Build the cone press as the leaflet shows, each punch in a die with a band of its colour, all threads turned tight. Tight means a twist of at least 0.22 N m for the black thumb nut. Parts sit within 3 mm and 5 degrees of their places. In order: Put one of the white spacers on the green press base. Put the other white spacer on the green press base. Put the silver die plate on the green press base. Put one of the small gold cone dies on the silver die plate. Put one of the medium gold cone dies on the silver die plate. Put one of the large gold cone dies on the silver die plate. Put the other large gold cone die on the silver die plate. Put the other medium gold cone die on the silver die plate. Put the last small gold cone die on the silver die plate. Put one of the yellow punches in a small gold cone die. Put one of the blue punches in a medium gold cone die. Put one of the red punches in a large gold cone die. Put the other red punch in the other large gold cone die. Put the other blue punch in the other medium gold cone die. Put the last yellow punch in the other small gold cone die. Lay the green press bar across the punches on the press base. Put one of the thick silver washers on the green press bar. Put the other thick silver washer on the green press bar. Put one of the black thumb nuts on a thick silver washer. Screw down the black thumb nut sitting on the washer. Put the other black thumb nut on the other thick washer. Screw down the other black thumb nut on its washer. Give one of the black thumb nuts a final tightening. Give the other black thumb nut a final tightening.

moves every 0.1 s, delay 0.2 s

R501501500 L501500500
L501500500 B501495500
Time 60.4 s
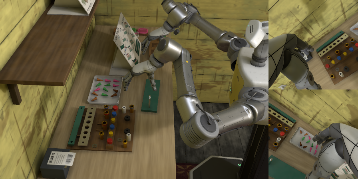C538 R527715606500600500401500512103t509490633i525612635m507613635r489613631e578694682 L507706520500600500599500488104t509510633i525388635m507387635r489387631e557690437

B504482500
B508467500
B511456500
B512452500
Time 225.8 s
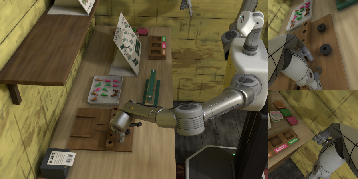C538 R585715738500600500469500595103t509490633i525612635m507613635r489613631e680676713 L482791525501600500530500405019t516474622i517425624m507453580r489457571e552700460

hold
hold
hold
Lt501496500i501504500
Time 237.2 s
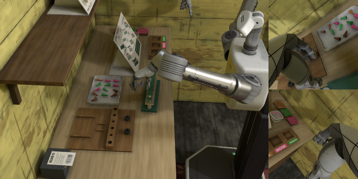C538 R585715738500600500469500595103t509490633i525612635m507613635r489613631e680676713 L507760585499600500600501502048t513482634i525417636m506417635r489457571e539673506

L483503449500496499500i500499500e514502460
L483503450500495499500e514504462
L483505450500495500500e515505464
L483510451500495500500
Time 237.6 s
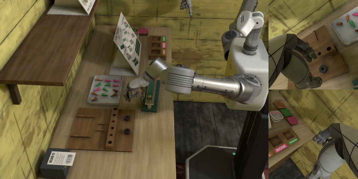C538 R585715738500600500469500595103t509490633i525612635m507613635r489613631e680676713 L499761561500600500600500510048t513481634i525417636m506417635r489457571e545676483

L484516452499494500500
L486523458500494500500
L489532468500495500500e501518486
L493533479500496501500e497517494
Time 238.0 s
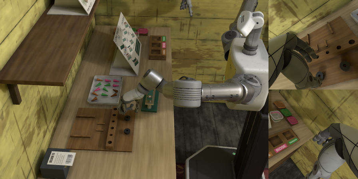C538 R585715738500600500469500595103t509490633i525612635m507613635r489613631e680676713 L492767542500600500598500518048t513481634i525417636m506417635r489457571e550681470

L497528490
L500517497500498500500
L502508499500499500500
hold
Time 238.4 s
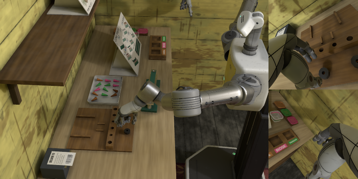C538 R585715738500600500469500595103t509490633i525612635m507613635r489613631e680676713 L490778536500600500598500521048t513481634i525417636m506417635r489457571e549687468

hold
hold
hold
Le500508496
Le500515493
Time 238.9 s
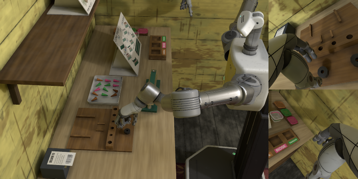C538 R585715738500600500469500595103t509490633i525612635m507613635r489613631e680676713 L490779536500600500598500522048t513481634i525417636m506417635r489457571e549688469

L500504499t500498500i500503500m500503500e500519491
L500514499t501495500i500505500m500505500e497521496
L501522499i500505500
L501525499i500505500m500505500
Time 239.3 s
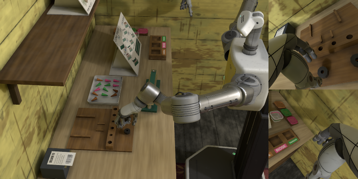C538 R585715738500600500469500595103t509490633i525612635m507613635r489613631e680676713 L490779536500600500598500522048t513481634i525417636m506417635r489457571e549693466

L501522499t501497500i500505500m500505500
L501515499t500497500i500505500m500505500
L501509499t500497500i500505500m500505500
Lt501497500i500505500m500505500
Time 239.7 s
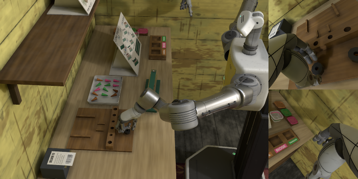C538 R585715738500600500469500595103t509490633i525612635m507613635r489613631e680676713 L490788536500600500598500522036t514476634i525424636m506424635r489457571e547701466

Lt501497500i500505500m500505500
L501501499t500501500i500506500m500505500
Lt500497499i500502499m500501499
Lt501490498i500503498m500502498r500500498
